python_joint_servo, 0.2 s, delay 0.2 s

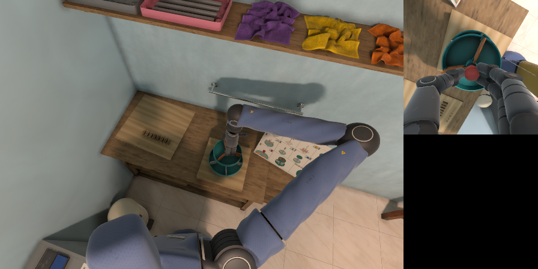R joints 122 58 -126 127 -74 8 -20, 599 -359 275, 0 0 -100, -100 9 0, 23, tips 0 -23 176, 15 21 178, -15 22 178. Torso joints 733. Base. Camera 108 -148 1371, 48 -5 -88, -11 -99 0
arm.servo_j([2.123, 1.007, -2.199, 2.209, -1.286, 0.132, -0.350])
arm.gripper.move(0.023)
arm.move_thumb(0.000, -0.023, 0.176)
arm.move_index(0.015, 0.021, 0.178)
arm.move_middle(-0.015, 0.022, 0.178)
torso.move(0.733)
base.move(0.000, 0.000, 0.000)

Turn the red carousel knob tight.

arm.servo_j([2.105, 1.018, -2.175, 2.209, -1.298, 0.128, 0.418])
arm.gripper.move(0.008)
arm.move_thumb(0.000, -0.012, 0.173)
arm.move_index(0.015, 0.013, 0.176)
arm.move_middle(-0.015, 0.014, 0.175)
torso.move(0.734)
